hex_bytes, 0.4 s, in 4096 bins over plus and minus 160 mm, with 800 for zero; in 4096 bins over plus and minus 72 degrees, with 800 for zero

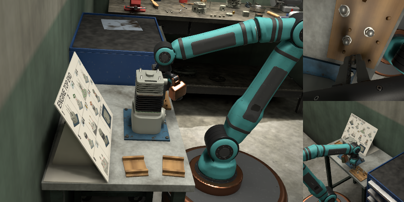R 95 702 1375, 1 100 0, 83 -1 56, 12. Camera 728, 4 45 89, 100 -9 0

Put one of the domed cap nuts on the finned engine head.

8047AA4D2805805783FF3
